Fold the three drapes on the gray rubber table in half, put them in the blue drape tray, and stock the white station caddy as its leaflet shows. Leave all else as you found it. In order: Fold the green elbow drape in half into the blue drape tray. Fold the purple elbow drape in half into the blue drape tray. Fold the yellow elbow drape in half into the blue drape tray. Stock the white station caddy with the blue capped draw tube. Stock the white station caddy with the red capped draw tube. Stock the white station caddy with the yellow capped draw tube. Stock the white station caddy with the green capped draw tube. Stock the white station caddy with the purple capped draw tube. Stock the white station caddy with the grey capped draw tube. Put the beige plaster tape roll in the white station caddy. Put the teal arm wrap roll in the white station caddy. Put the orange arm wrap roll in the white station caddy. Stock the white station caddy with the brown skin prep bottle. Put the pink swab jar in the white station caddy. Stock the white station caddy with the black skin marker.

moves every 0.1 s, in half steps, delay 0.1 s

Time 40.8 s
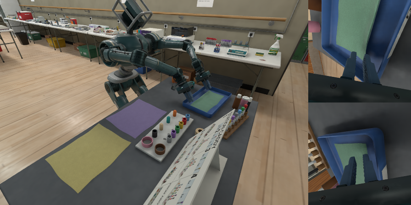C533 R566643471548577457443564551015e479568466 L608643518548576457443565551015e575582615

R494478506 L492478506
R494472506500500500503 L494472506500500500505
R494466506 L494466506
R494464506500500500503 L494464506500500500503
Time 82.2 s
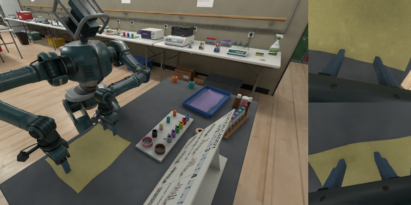C533 R408646346500600500416500555059e339569367 L443646399500600500417500555061e484590462

R500516498e502516498 L498516500
R500512500 L500512500
R500510500 L500508500
R500508500 L500508500
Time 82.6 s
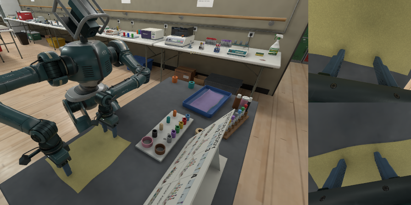C533 R408649346500600500416500555059e340571367 L442649400500600500417500555061e484592462

R500508500 L500508500
R500506500
R500504500 L500504500500500500497
L500504500500500500509
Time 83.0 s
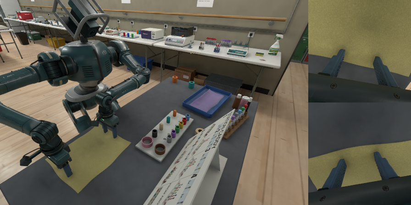C533 R408651346500600500416500555059e340572367 L442650400500600500417500555061e484592463

hold
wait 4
R500502500500500500495 L500504500500500500495
hold
hold
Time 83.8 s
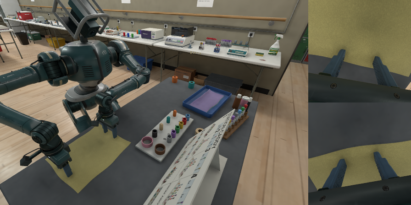C533 R408651346500600500416500555055e341572367 L442650400500600500417500555056e484592463

hold
R500502500500500500495 L500504500500500500495
hold
hold
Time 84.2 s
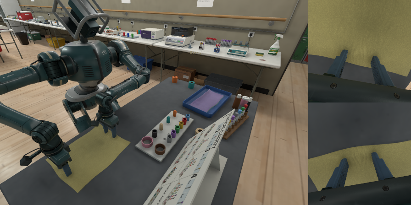C533 R408651346499600500416499555050e341572367 L442650400500600500417500555050e484592463

hold
R502502500500500498494 L502504500500500500494
hold
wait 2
R500502500500500500496 L500504500500500500495
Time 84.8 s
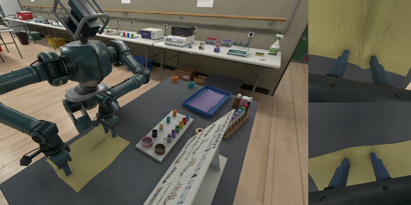C533 R408651346500600500416500555044e340572367 L442650400500600500417500555045e484592463

hold
hold
R502502498500500500494 L502504500500500500494
hold
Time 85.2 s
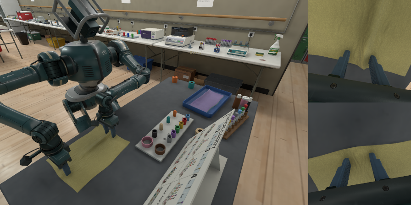C533 R408651346500600500417500555040e340572367 L442650400500600500417500555040e484592463

hold
R500502500
R500502500500500498495 L500504500500498500495
hold
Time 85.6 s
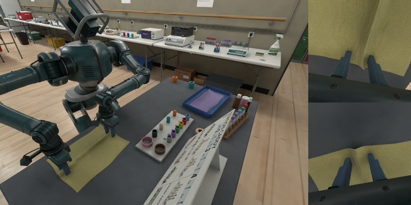C533 R408651346500600500417500555031e341572367 L442650400500600500416500555031e484592463

hold
hold
R500502500500500500495 L500504500502500500494
hold
hold
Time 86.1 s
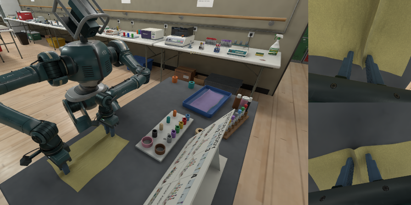C533 R408651346500600500417500555025e340572367 L442650400500600500416500555025e484592462

hold
R502502498500500500494 L500504500500500500495
hold
hold
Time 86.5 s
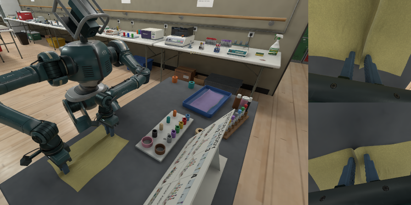C533 R408651346500600500417500555019e340572367 L442650399500600500416500555020e484592462

hold
R500502500500498500494 L500504500500500502492
hold
L502504500500500500500
hold
